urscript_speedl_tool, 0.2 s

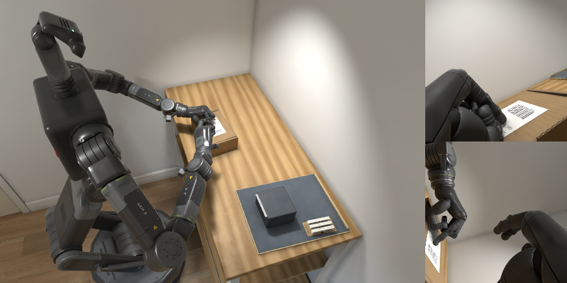R -17 855 867, 48 49 73, -43 -59 68, 89, tips 15 -5 125, 23 99 125, 6 98 125, -10 40 66, -22 39 60. L -15 961 1033, 68 66 -32, -71 70 -6, 0, tips 21 -44 80, 18 -47 124, 6 -43 74, -10 -40 66, -23 -39 59. Base. Camera 1048, -1 72 70, 100 1 0

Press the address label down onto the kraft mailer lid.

speedl(in_tool([0.000, 0.002, -0.005, 0.00, 0.00, 0.00]), a=5) # right
rq_move(0) # right
set_thumb([0.000, -0.012, -0.005]) # right
set_index([0.000, 0.010, -0.002]) # right
set_middle([0.000, 0.013, 0.001]) # right
set_ring([0.000, 0.000, 0.000]) # right
set_little([0.000, 0.000, 0.000]) # right
speedl(in_tool([-0.003, 0.007, 0.005, 0.00, 0.00, 0.00]), a=5) # left
rq_move(255) # left
set_thumb([0.000, 0.000, 0.000]) # left
set_index([-0.005, -0.002, -0.002]) # left
set_middle([0.000, 0.000, 0.000]) # left
set_ring([0.000, 0.000, 0.000]) # left
set_little([0.000, 0.000, 0.000]) # left
set_base([0.000, 0.000, 0.00])
